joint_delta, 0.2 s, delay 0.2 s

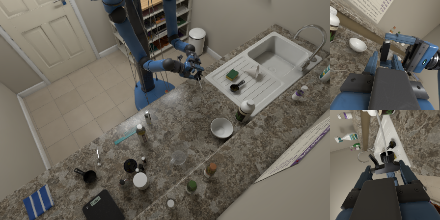R joints -6 31 98 45 -85 51, 665 1 284, 44 75 -49, -25 -43 -87, 77. L joints -14 7 111 32 -32 2, 641 10 273, 86 -50 1, -44 -75 49, 42. Torso joints 761. Base. Camera 1225 -652 1215, -43 28 -86, 61 79 -4

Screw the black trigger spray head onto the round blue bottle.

R500500500500500500498 L490530462490510507500 B500500500
